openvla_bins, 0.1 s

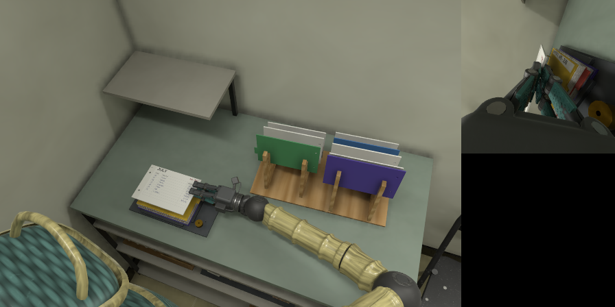R -122 128 1318, -92 -25 30, 10 58 80, 3. Base. Camera 1213, -11 -58 -80

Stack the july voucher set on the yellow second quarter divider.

128 129 129 128 129 128 0 128 128 128
